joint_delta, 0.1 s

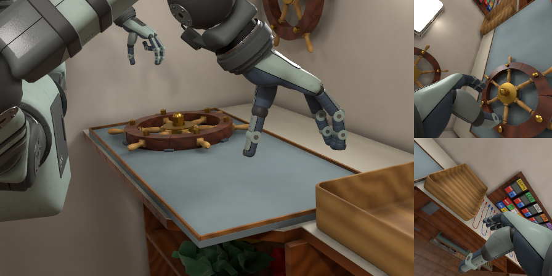R joints 170 65 45 95 83 -19 -68, 441 -410 241, 0 1 -100, 100 7 0, 81, tips 13 -10 103, 18 89 104, 3 90 105, -11 90 102. L joints 170 30 -79 77 -83 -50 -30, 305 548 220, 0 1 -100, -90 43 0, 60, tips 13 -3 104, 20 -75 105, 5 -75 105, -8 -34 55. Torso joints 628. Base. Camera 267 -1051 438, 11 96 -27, 99 -14 -7

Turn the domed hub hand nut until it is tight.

done
